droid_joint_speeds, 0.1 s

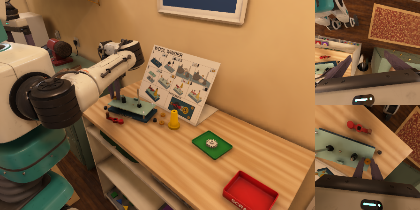R joints 92 1 -104 61 -82 79 -130, 531 14 904, 0 0 -100, -16 99 0, 24. L joints -12 118 30 110 121 -94 32, 363 369 1133, 0 0 -100, 0 100 0, 128. Torso joints 387. Base. Camera -193 -625 1454, 74 40 -54, 46 -89 -3

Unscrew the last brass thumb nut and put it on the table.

[-0.05, 0.02, 0.08, 0.01, -0.08, 0.04, -1.86, 1.00, 0.00, 0.00, 0.00, 0.00, 0.00, 0.00, 0.00, 0.00, 0.000, 0.000, 0.000, 0.00]
